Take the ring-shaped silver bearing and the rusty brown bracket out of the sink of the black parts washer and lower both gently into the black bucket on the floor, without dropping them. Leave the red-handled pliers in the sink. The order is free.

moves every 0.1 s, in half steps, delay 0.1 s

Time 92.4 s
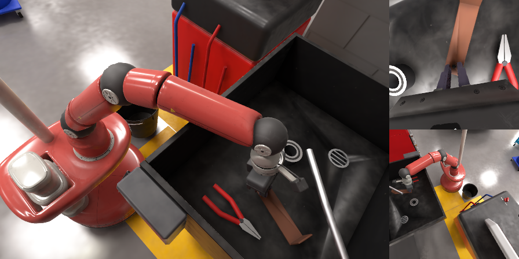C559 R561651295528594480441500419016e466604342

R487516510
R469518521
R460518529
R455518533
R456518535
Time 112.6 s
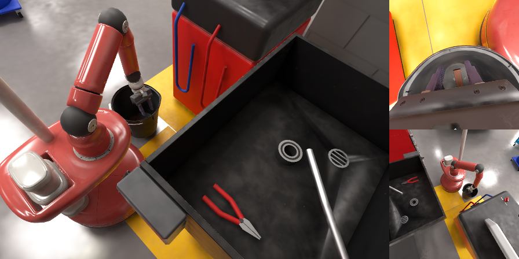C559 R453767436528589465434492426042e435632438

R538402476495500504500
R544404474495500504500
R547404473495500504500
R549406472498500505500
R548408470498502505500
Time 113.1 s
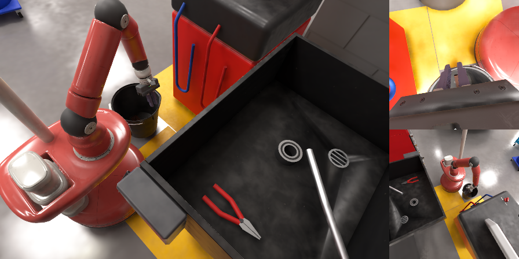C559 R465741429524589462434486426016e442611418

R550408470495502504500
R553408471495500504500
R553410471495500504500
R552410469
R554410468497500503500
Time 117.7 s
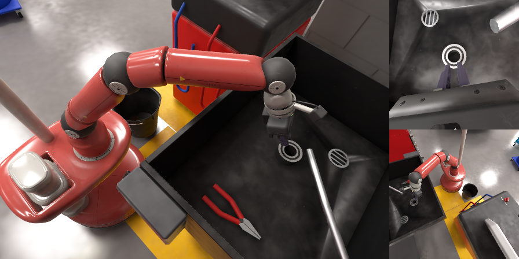C559 R576636327543588483463500407016e465602350

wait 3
R496496500
hold
hold
R498498501
R500500500
R502510499
R507524495
R510534494
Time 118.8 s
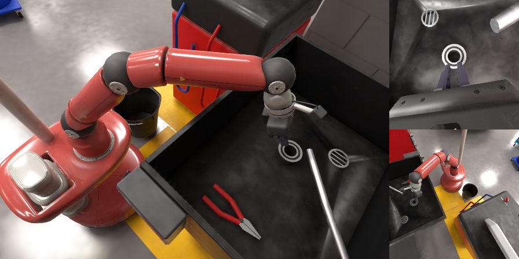C559 R576637327543588483463500407016e465602350

R514538492
R512530493
R507520495
R494514500500498500500
R482514503
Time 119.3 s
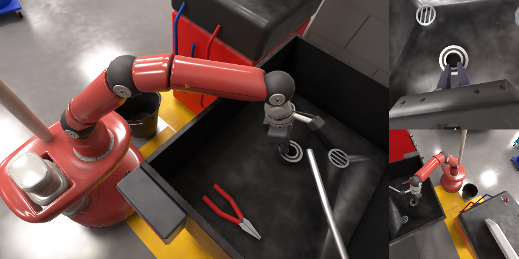C559 R579644326544588482463500407016e468604349

R464514506
R454514507
R448514510
R451514511
R456514509
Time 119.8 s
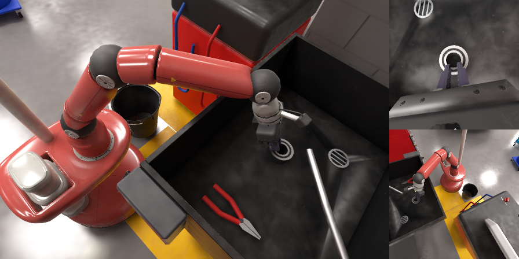C559 R571644327545587483464500407016e458597350

R466514507
R480504504502502506500
R490494502503502507500
R495480504504502511500
R496466506505502513540
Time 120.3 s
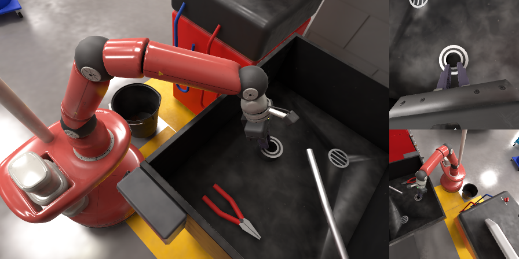C559 R564644328543589483463500407016e453594351

R496470506504502511540
R496480506503502507540
R497490503502500506540
R496496501501500502540
R497498499500500500532
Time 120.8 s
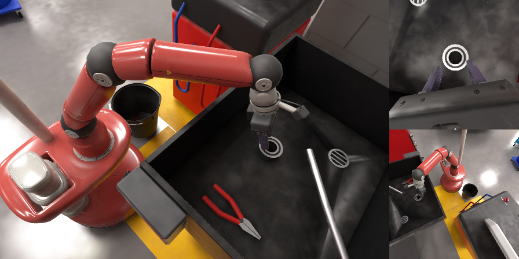C559 R564638330535593485462500407066e458597351

R498498501
hold
hold
hold
R502510495
R509524490
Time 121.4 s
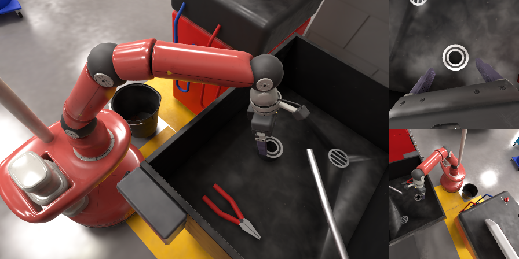C559 R564638330534593485462500407098e458597351

R515536488
R515538488
R512532491
R507526495
R504514499
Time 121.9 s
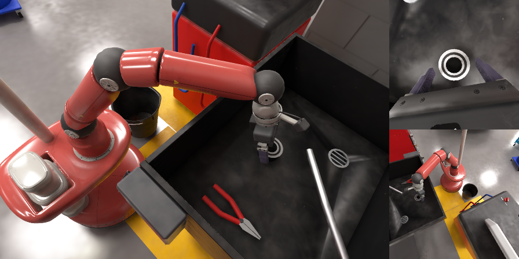C559 R568647327534593486462500407098e461599349

hold
R498496501
R498496501502500499460
R498498501502500499460
R498498501500500500460
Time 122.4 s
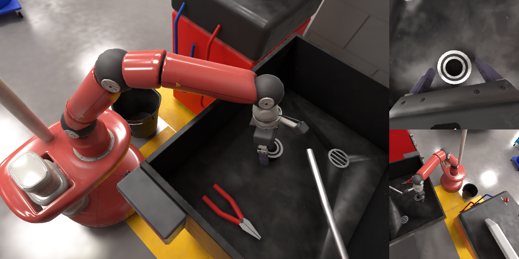C559 R568649327534593486462500407098e462600349

hold
hold
R497498499
R497498499499500498460
R497498499499500498460
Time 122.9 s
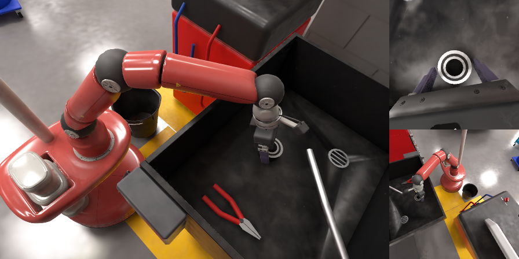C559 R568649327534593486462500407080e462600349

R498498501500500500490
R498498501500500500490
R498498501500500500490
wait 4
R493484503
R487468505
R480440510501500497500
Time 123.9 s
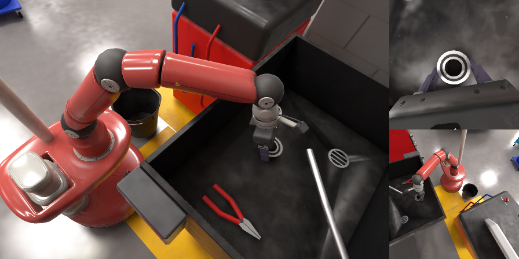C559 R568648327534593486462500407072e462599349

R474416515503500497500
R471400520506500493500
R473392524507500491500
R472390526509498490500
R469390531510496487500
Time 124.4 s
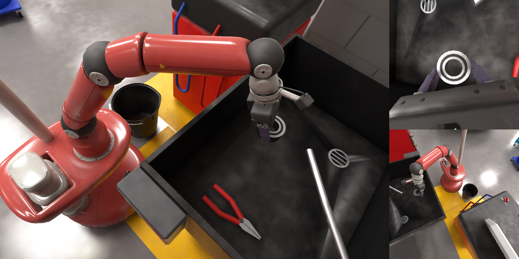C559 R561625332539592490462506408072e456596350

R466394535508496488500
R462398541508494488500
R455408550505490490500
R445418558502488493500
R439442573498486501500
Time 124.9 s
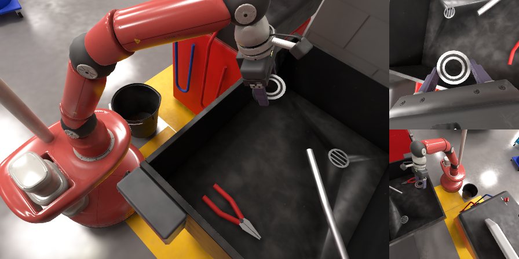C559 R551599344548588499470515406072e450592352

R436468583494486507500
R436492589488488513500
R439508591484490519500
R446526592479490523500
R453542589477492524500
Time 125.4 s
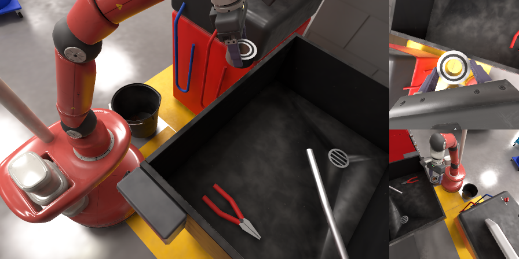C559 R535595367537593495479503402072e441588360

R457552583476494522500
R462560577473496519500
R462566573472496515500
R463568570472494511500
R462568567472494506500
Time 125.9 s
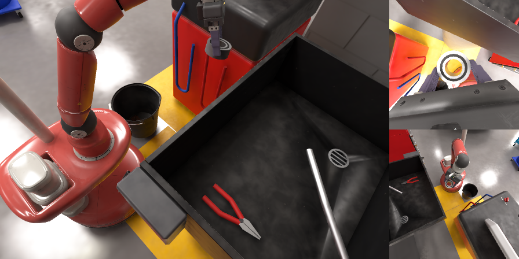C559 R524612389521594472486475404072e439588368

R462568567474492504500
R460570563474490499500
R458570562475490497500
R454570559476488494500
R454572557479486491500
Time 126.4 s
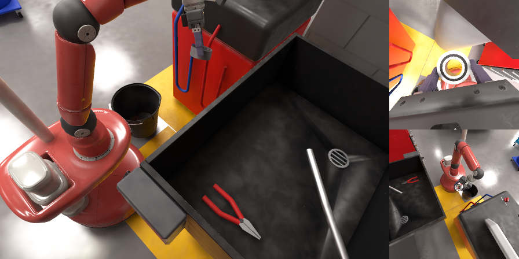C559 R514632406524584452494452413072e436588375

R450572554482484488500
R448570553486482486500e493502516
R445570552488480485500
R445572547492478486500
R442572549495476487500
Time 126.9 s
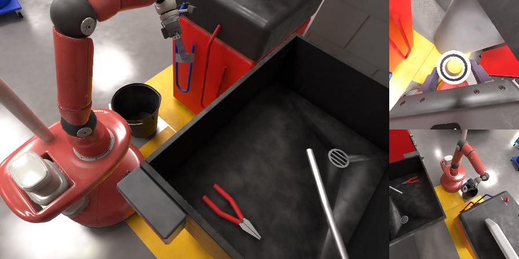C559 R500653421543572446501439420072e433588379

R442572549497476486500
R440572549499476487500
R439572547503476490500
R439574547505474496500
R440576549506474500500
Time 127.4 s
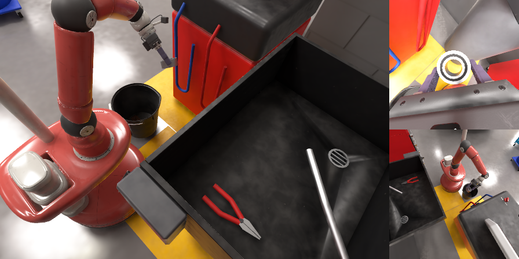C559 R484674435562566458513438422072e431589386

R438576550510474503500
R437578548512476508500
R435578547514476514500
R435576547516474519500
R439570541516476524500
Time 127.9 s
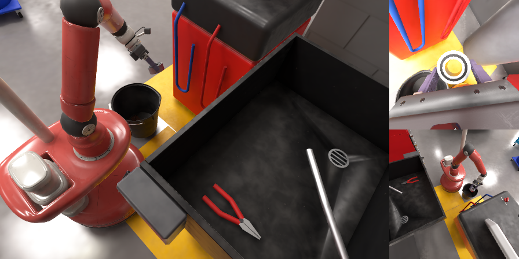C559 R466696449564574481536449422072e432593395

R443566535517478526500
R448562531518480525500e521512511
R451560528521480526500e523512510
R456564524521480526500
R461566522522480524500
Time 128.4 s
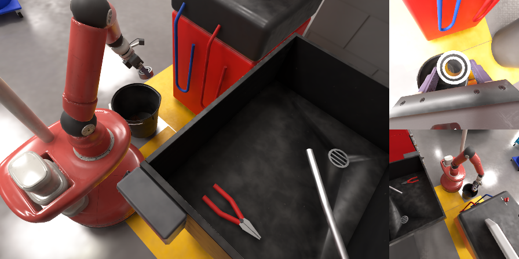C559 R452716458546589506561474425072e436596399

R468570517524484518500
R475574512526486516500
R481576507520488512500
R490578502511492506500
R496566501508496503500
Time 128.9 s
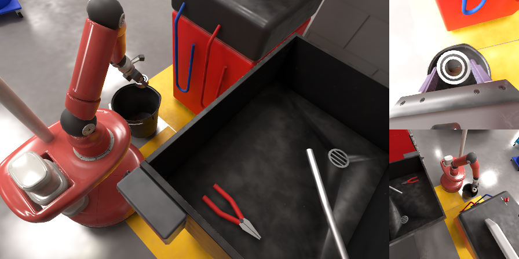C559 R444737462529591529574498432072e442603408

R502544499
R502522499
hold
hold
R501494497
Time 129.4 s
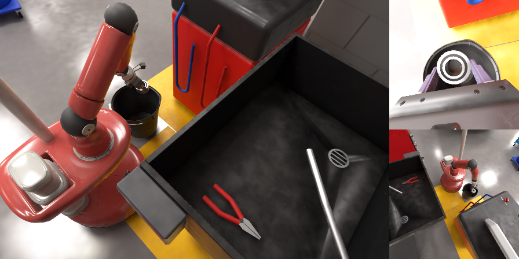C559 R444746462528591531574500433072e450613416

hold
hold
R499500498496502500500
R499506498490504502500
R497514497483506505500
R496520495476508505500
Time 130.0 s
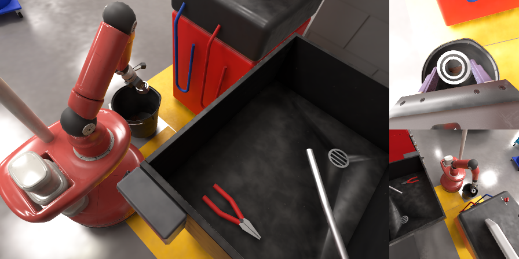C559 R444748462528593525573497431072e448614417

R495528498472510506500
R494536496469512508500
R493548492466512507500
R490562491466510507500
R491582488472508506500
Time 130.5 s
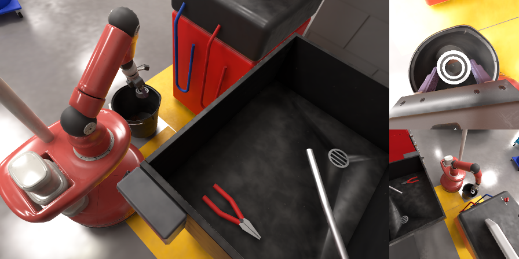C559 R442760461523597495566480428072e448623426

R494596490482506503500
R497602493496500495500
R499604498510496492500
R500604504520492490500e452576549
R504600509526490490500e448576544
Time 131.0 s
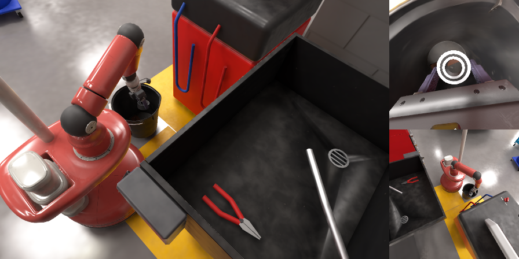C559 R441788459524596488565475428072e448648440

R503588507531490492500e467574530
R504574505533488496500e509580512
R503562503533488498500
R502552506533490498500
R501550504530492499500
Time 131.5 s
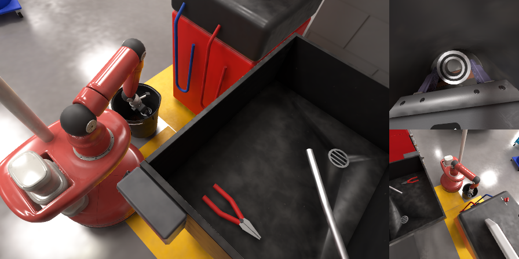C559 R443811461530594518571491430072e446669446

R501548504522494500500
R502538506513496501500
R501528504
R503520501
R501516502
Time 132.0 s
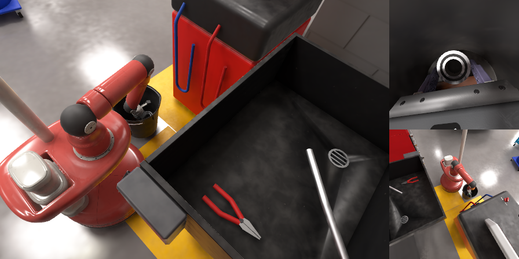C559 R443823462529591531574500433072e454686442

R501508502
R500502500500500500513
R500498500
hold
hold
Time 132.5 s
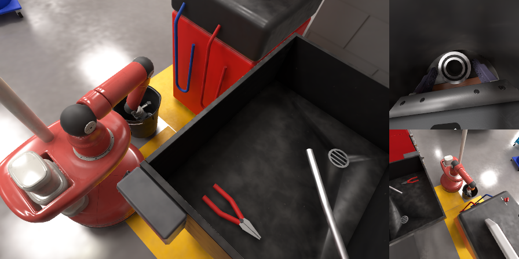C559 R444825463529591531574500433085e454689442

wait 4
R502498499
hold
hold
hold
R500486500
R497470499
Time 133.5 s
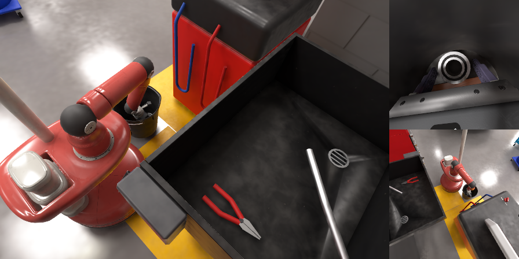C559 R444825462529591531574500433085e454689441

R497450497496502500500
R495438493487504499500
R494438491476508499500
R494444491470512499500
R494440490466514501500
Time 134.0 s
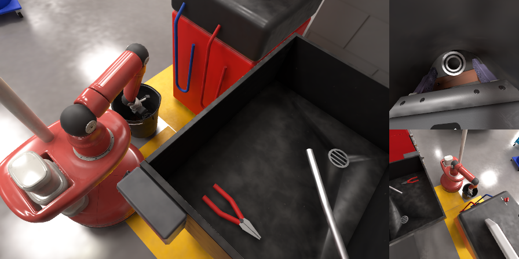C559 R443811461530593518571491430085e449674445

R493432488467512502500e438420511
R490416487468512506500e483420489
R489402483469512508500e526424473
R488392481473510508500
R489390483478508511500
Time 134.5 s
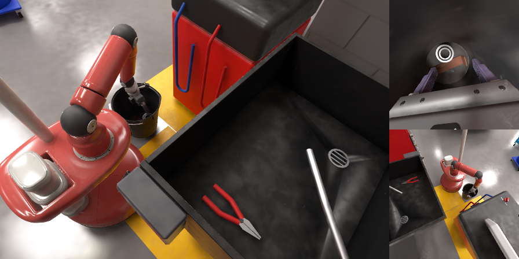C559 R440789457527595487564472428085e440652445

R490392485487504511500
R491392488496500512525
R490392491506496510500
R491394493514494509500
R491394493523492508500
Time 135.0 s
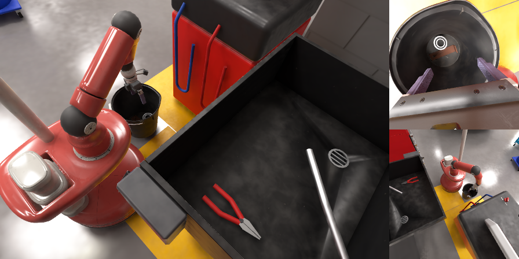C559 R437760454518597484566476429110e449629430

R491396493526490507500
R491410495527490504500
R494428496526492505500
R496448495519494503500
R497466497511496502500
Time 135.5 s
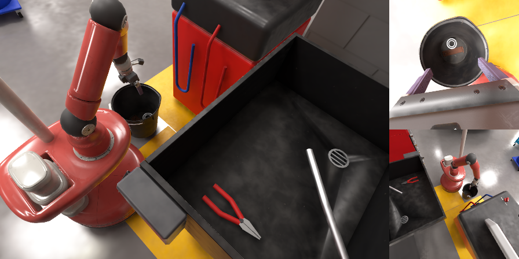C559 R435737453513599509573497431110e444604408

R497482499507498502500
hold
hold
hold
hold
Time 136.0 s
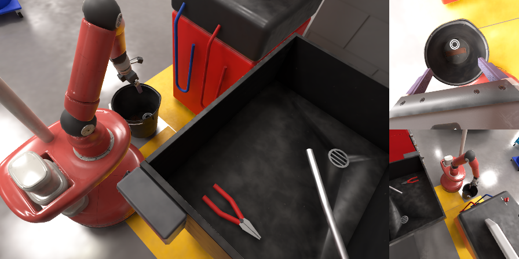C559 R435733453512598513574500432110e442600403

hold
hold
hold
hold
hold
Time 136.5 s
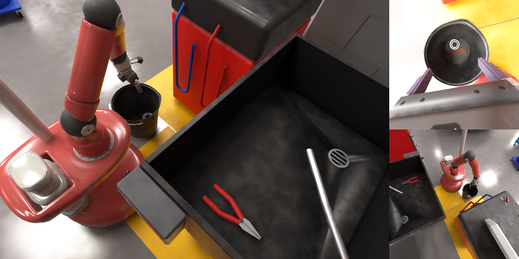C559 R435733453512598513574500432110e442600403

done
